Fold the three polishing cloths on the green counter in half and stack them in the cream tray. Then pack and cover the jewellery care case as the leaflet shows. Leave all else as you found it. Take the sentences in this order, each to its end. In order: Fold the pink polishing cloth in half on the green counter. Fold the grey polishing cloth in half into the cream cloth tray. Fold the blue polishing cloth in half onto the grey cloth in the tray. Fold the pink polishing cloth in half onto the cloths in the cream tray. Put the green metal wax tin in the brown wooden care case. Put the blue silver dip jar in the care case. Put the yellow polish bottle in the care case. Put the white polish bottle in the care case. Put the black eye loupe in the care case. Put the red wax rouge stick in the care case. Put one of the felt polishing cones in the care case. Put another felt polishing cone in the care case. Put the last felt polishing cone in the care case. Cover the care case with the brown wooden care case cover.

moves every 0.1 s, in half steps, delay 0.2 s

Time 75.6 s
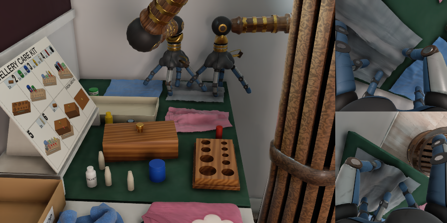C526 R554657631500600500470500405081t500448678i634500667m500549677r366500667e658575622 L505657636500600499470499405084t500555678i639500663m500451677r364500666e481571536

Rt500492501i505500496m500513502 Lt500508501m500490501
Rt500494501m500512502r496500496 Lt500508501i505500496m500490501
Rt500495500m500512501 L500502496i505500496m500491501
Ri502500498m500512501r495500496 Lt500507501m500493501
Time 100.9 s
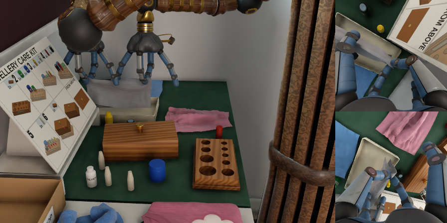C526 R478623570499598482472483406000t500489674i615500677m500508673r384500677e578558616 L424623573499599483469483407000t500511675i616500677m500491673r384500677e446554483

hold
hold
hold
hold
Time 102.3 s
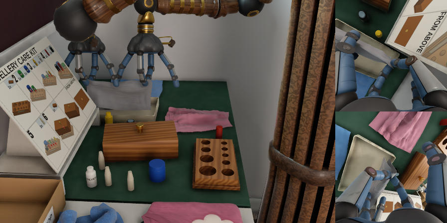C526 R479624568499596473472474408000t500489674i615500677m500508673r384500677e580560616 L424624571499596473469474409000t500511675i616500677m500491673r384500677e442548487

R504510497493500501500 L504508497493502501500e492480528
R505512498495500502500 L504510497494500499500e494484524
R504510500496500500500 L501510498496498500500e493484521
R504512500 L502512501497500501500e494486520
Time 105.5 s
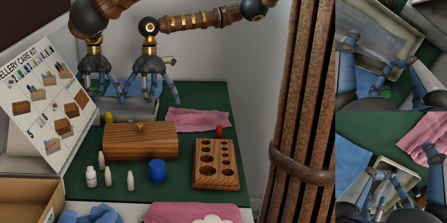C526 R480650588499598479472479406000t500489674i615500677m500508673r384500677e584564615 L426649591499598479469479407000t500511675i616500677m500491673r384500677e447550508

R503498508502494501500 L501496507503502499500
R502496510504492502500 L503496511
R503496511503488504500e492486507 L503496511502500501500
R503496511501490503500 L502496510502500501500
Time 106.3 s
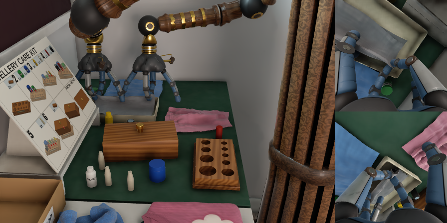C526 R480649591499598481481481404000t500489674i615500677m500508673r384500677e583562616 L426649595499598481468481407000t500511675i616500677m500491673r384500677e447550510

hold
Rt500508496i503500499m500489493r498500498 L503498499t500491495i503500499m500511493r497500499
Rt500501500i513500494m500498499r486500492 Lt500499499i513500493m500503499r486500493
Rt500493503i525500485m500509504r483500491 Lt500507503i521500488m500492504r483500491
Rt500490504m500512506r477500486 Lt500510504i526500483m500489506r480500487
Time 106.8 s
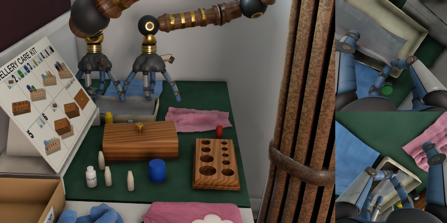C526 R480649591500598481482481403000t500489675i617500676m500508673r383500677e583562616 L426649595499598481468481407000t500511675i617500676m500491673r382500676e447550510

Rt500490504i516500489m500513506r482500487 Lt500510504m500488506r484500489
Rt500495502i510500492m500507503r488500490 Lt500505502i510500492m500493503r487500489
Rr493500494 Lm500498501r492500493
hold
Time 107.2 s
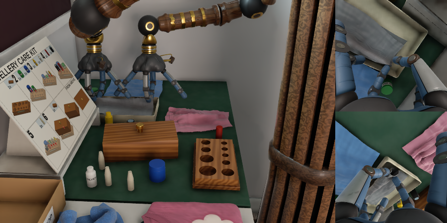C526 R480649591500598481482481403021t500479679i642500661m500520679r359500662e583562616 L426649595499598481468481407020t500521679i644500660m500480679r360500663e447550510

Rt500501500i504500497 Li501500499
Rt500500499
R503496499t500494500i503500497m500506500 L503494499t500505500m500494500
R502490501t500488500m500512500 L503490499t500511500m500488500
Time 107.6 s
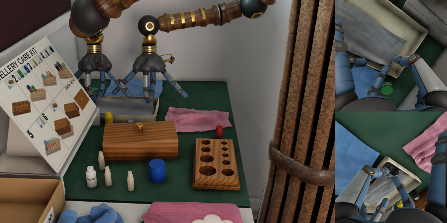C526 R480649591500598481482481403023t500479679i643500660m500521679r353500657e583562616 L426649595499598481468481407022t500521679i645500658m500479679r355500658e447550510

R503482504500502500500t500484500m500516500 L504480502503500499500t500516500m500483500
R503472506t500486500m500515500 L504472505t500515500m500484500
R503466508502504501500 L504466509502498501500
R503466511502504501500 L507464513502498501500
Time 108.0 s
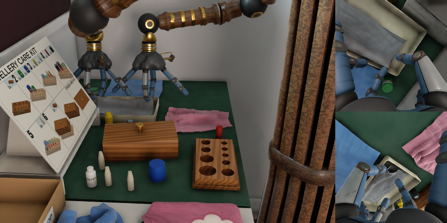C526 R480647592500598481481481404043t500468679i646500657m500530679r354500657e583561617 L426647595499598482468482407042t500532679i646500658m500470679r355500658e447549509

R504470513503504499500 L508468515503498499500m500498500
R504474518503504499500 L509474518503500499500
R504478522504504500500 L510478521504500500500
R504480527504504500500 L510478525507498499500
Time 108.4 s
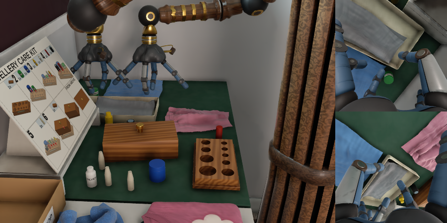C526 R480640595499599483478483404061t500459679i646500657m500540679r354500657e585560620 L427640599499599484469484406062t500541679i646500658m500459679r354500658e445547509

R505480530505504498500 L511478531507498499500
R506480532507504499500 L512482533506500501500
R506484537509502500500 L513484536506500501500e502490526
R507488539509502500500 L514484539509500500500e502490526
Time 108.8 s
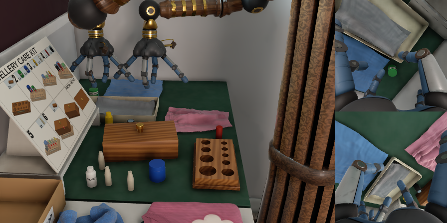C526 R481636601499599487475487404061t500459679i646500657m500540679r354500657e585558622 L429635605500599488469489405062t500541679i646500658m500459679r354500658e445546511

R507490539510504498500 L514488539509500500500
R508492538508504497500 L514492534509498500500
R506496528507502499500 L511496526507498499500
R504496518 L508496520504500500500
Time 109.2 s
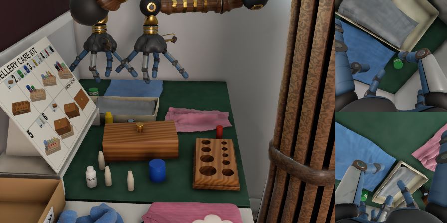C526 R481633609499600493473493404061t500459679i646500657m500540679r354500657e586555625 L431633613500600493469493405062t500541679i646500658m500459679r354500658e446545515

R504498509 L506496510
L504496502502500501500
L503498499
R503498499
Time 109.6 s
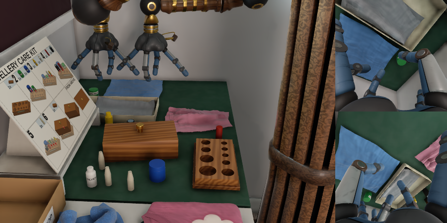C526 R482633614499600496472496404061t500459679i646500657m500540679r354500657e587554626 L432633618500600496470496405062t500541679i646500658m500459679r354500658e447545518

Lt500499500
L503498495t500493500m500506500
L502498488t500488500m500511500
L501498476497500501500t500487500m500512500
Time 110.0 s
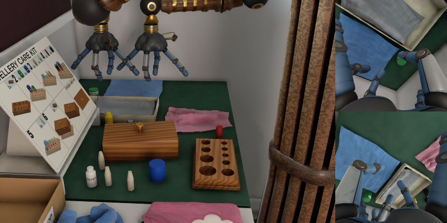C526 R482633614499600496472496404061t500459679i646500657m500540679r354500657e587554626 L432633618500600497470497405062t500541679i646500658m500459679r354500658e447545517

L500500462496500500500t500494500m500512500
L496504451493500501500t500495500m500505500
L497506445493500501500t500498499m500501499
L497510445493500501500t500490496i497500503m500511495r503500503e493502474
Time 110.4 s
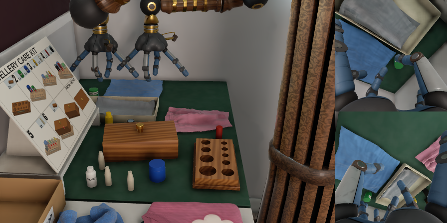C526 R482633614499600496472496404061t500459679i646500657m500540679r354500657e587554626 L432633613500600495470495405037t500528679i646500658m500471679r354500658e446546513

R503498499e492492503 L498514447494500499500t500499499i500500499m500501499r499500500
L500516453494500499500t500493497i497500502m500511496r503500503
L499518454496500500500t500488494i495500504m500518491r508500506
L500520457t500483491i494500505m500524486r508500506
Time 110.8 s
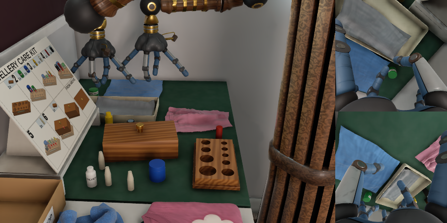C526 R482633614499600496472496404061t500459679i646500657m500540679r354500657e586554626 L430636599499599490470490405025t500522677i644500659m500478677r355500658e444547505

L501524460t500507504i507500494m500491505r496500497
L499530463i511500491
L501540467i510500491
L503544472i504500496
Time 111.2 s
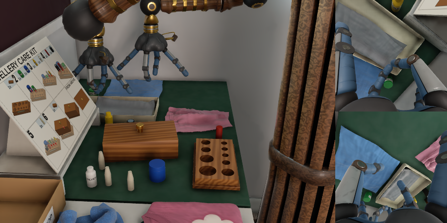C526 R482633614499600496472496404061t500459679i646500657m500540679r354500657e586554627 L429642590499599489470489405008t500516675i639500664m500488673r357500660e445551497

L501540476e509512496
L502532483e504506500
L504520488
L504510493
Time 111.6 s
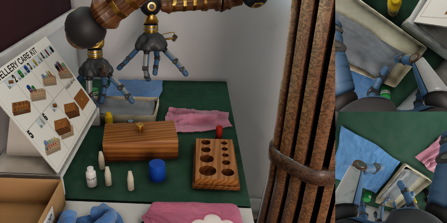C526 R482633614499600496472496404061t500459679i646500657m500540679r354500657e586554627 L429651584500599488470489405029t500524679i646500658m500476679r355500659e447555493

hold
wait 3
L503500499
hold
L503502499
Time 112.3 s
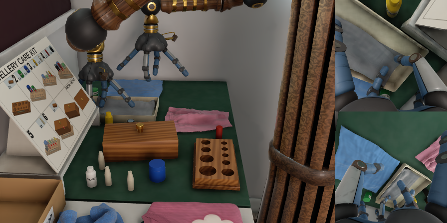C526 R482633614499600496472496404061t500459679i646500657m500540679r354500657e586554627 L429654583500599488470489405029t500524679i646500658m500476679r355500659e447556492

hold
L503500499
L503500499
L503502499
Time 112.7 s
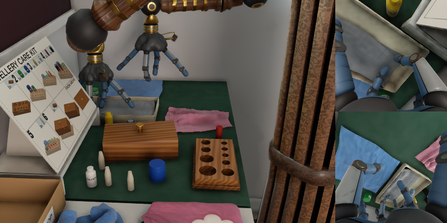C526 R482633614499600496472496404061t500459679i646500657m500540679r354500657e586554627 L429654583500599488470489405029t500524679i646500658m500476679r355500659e448556492

L503502499
hold
L502502496
hold
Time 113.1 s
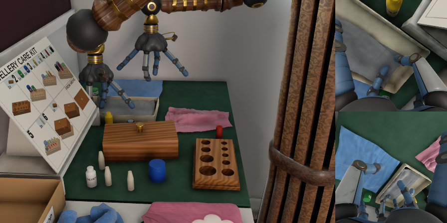C526 R482633614499600496472496404061t500459679i646500657m500540679r354500657e586554627 L429655583500599489470489405029t500524679i646500658m500476679r355500659e448556492

L503500499
L503500499m500498501
hold
hold
Lm500497502
Lm500496502
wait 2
Lm500496502
L502502496m500495502
L503500495
L502500492
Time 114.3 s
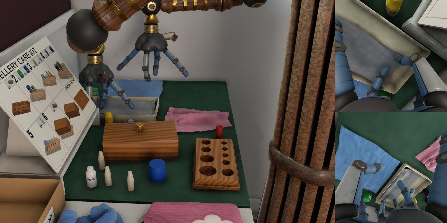C526 R482633614499600496472496404061t500459679i646500657m500540679r354500657e586554627 L429655583500599489470489405028t500524679i646500658m500477678r355500659e448556492

L503500490
L501500489
L501500489
L502500488m500497502
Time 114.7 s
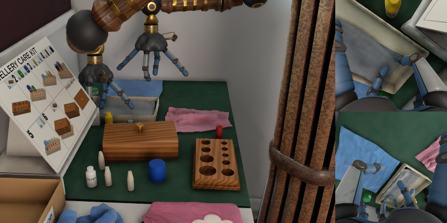C526 R482633614499600496472496404061t500459679i646500657m500540679r354500657e586554626 L429655582500599489470489405030t500524679i646500658m500475679r355500659e448556491

L502500488m500498502
L501500489
L503500490
L503500490
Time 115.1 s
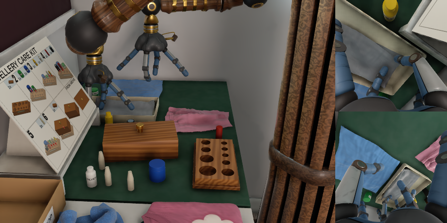C526 R482633614499600496472496404061t500459679i646500657m500540679r354500657e586554627 L429655580499599489470489405031t500524679i646500658m500474679r355500659e448557488

Lm501499501
Lm501499500
Lm501500500
hold
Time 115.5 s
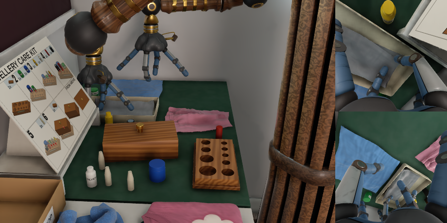C526 R482633614499600496472496404061t500459679i646500657m500540679r354500657e586554627 L429655579499599489470489405030t500524679i646500658m500474680r355500659e448557487

hold
L503492499t500503500m500496500
L503484499t500509500m500490500
L503468499t500514500m500486500
L504454500t500513500m500487500
L504452502m500492500
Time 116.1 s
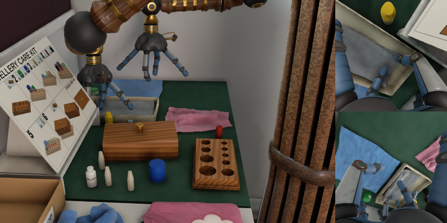C526 R482633614499600496472496404061t500459679i646500657m500540679r354500657e586554627 L429654578500599489470489405033t500526679i646500658m500473679r355500659e448556487

L503458504
L503468508
L503474515
L506478523
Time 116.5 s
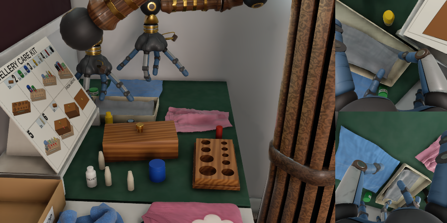C526 R482633614499600496472496404061t500459679i646500657m500540679r354500657e586554627 L429644579499599489470489405061t500540679i646500658m500459679r355500659e446554485

L507480530502500501500
L507484539e495488540
L507484547503500499500e496486547
L510484555504500500500
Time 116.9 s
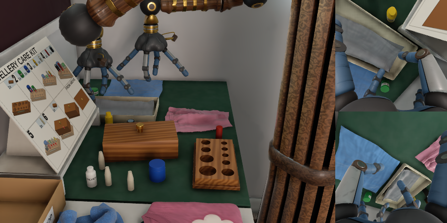C526 R482633614499600496472496404061t500459679i646500657m500540679r354500657e586554627 L429640583499599489470489405062t500541679i646500658m500459679r355500659e445552489

L509486561504500500500
L510490568504502500500
L511492571506502501500
L512494569506500501500
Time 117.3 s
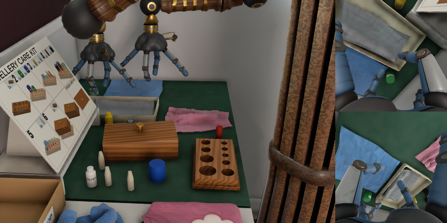C526 R482633614499600496472496404061t500459679i646500657m500540679r354500657e586554627 L431637594500600491470491405062t500541679i646500658m500459679r355500659e444549500

L511494562
L508496545504500500500
L507498526
L503498511
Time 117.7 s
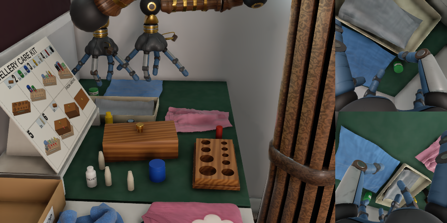C526 R482633614499600496472496404061t500459679i646500657m500540679r354500657e586554627 L432636611500600494470494405062t500541679i646500658m500459679r355500659e447548513

hold
hold
hold
R504500505 L504498505502500501500e500492513
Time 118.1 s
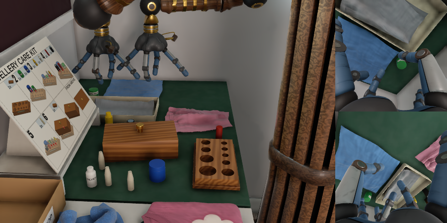C526 R482633614499600496472496404061t500459679i646500657m500540679r354500657e586554627 L433636615500600495470496405062t500541679i646500658m500459679r355500659e448548516

R505500512502500501500 L504498513
R509504522503500499500 L505498525502498501500
R510508532503500499500 L506502537502498501500
R511512539 L505506543504498502500
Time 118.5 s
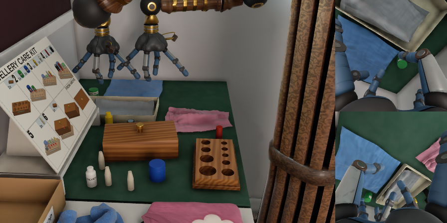C526 R482633615499600497472496404061t500459679i646500657m500540679r354500657e587554627 L433636617500600496470496405062t500541679i646500658m500459679r355500659e447546517

R513516540504500500500 L506510546504498502500
R512520538 L507512544504498500500
R509522534 L507514539
R509522530502500501500 L505518534504498502500
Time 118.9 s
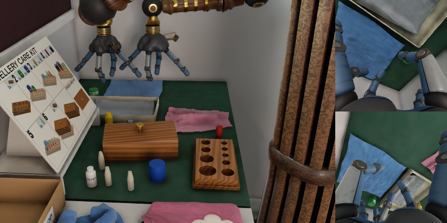C526 R484636624500600499472499404061t500459679i646500657m500540679r354500657e588553628 L434638626500600498471498404062t500541679i646500658m500459679r355500659e451546526

R508524524 L504518531
R507526522 L505520525
R506528519 L504522522
R508532515502500501500 L504530518
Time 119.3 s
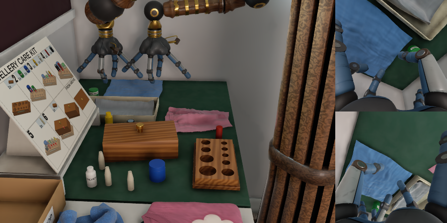C526 R485642631500600499472500404061t500459679i646500657m500540679r354500657e589554628 L434642634500600500473500404062t500541679i646500658m500459679r355500659e456546535

R507536513 L503534515
R506534510 L503534511
R505530507 L505532507
R504522505 L505524503
